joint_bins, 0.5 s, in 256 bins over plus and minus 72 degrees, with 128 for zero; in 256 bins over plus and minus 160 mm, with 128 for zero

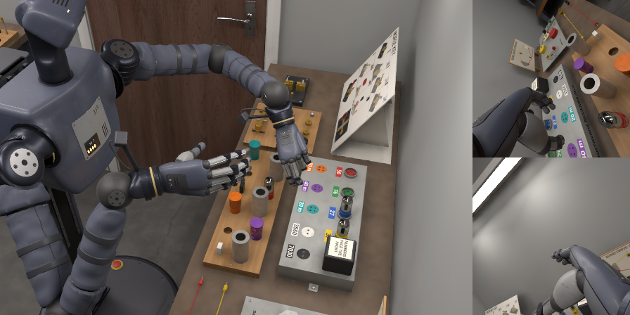R joints 38 30 -10 136 -137 61 -91, 498 -91 385, 33 93 -14, 92 -28 29, 96, tips 15 -12 123, 21 106 124, 4 106 125, -13 107 122, -28 104 102. L joints 65 51 -62 100 76 -58 -33, 598 196 99, 35 13 -93, -35 94 0, 50, tips 15 -14 125, 24 -79 125, 6 -79 125, -10 -41 64, -21 -39 59. Torso joints 709. Base. Camera 789 -816 1072, -25 70 -67, 94 34 0

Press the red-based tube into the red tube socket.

128 128 128 128 128 128 128 255 128 128 128 128 128 128 128 128 128 128 128 128 128 128 128 120 146 126 154 123 136 139 131 128 128 128 128 128 128 128 128 128 128 129 129 128 128 128 128 128 128 128
